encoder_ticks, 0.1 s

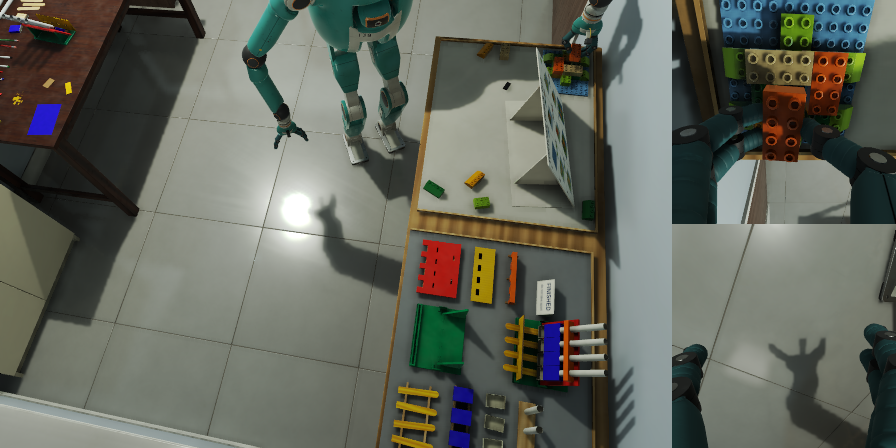R joints 8 44 -59 59 -150 17 132, 73 -419 340, 0 -1 -100, 1 100 -1, 126, tips 0 -75 146, 12 74 147, -12 74 147. L joints 96 97 -98 67 -66 72 -134, 459 623 874, 0 -1 -100, -51 -86 0, 25, tips 0 20 145, 12 -22 146, -12 -22 146. Torso joints 426. Base. Camera 1446 -428 2304, -41 4 -91, 31 95 -10
2143,2547,1374,2716,344,2246,3544,126,0,-75,146,12,74,147,-12,74,147,3142,3151,930,2815,1293,2865,521,25,0,20,145,12,-22,146,-12,-22,146,426,0,0,2048

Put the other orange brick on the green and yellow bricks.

2143,2547,1374,2716,344,2245,3544,126,0,-75,146,12,74,147,-12,74,147,3116,3123,932,2742,1312,2861,481,10,0,-10,130,12,5,136,-12,2,136,426,0,0,2048
